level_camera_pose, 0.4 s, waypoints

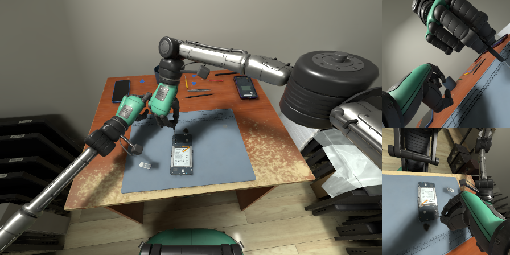R -60 413 333, 17 98 7, -57 16 -81, 0, tips 16 37 124, 21 50 122, 4 48 119, -9 33 67, -19 34 62. L -159 434 431, 24 63 73, -37 76 -53, 10, tips 17 -29 107, 18 -65 108, 7 -44 74, -10 -41 65, -21 -40 59. Base. Head 0 44. Camera 1259, 0 80 60, 100 0 0
R485603333517598507443516419000t500500500i500500500m500500500r500500500l500500500 L460609358524563573463576447010t500500500i500500500m500500500r500500500l500500500 B500500500 E500500

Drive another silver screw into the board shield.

R485603333517598507440516422000t500507498i500497499m501498499r500499501 L460609358524563573463576446010
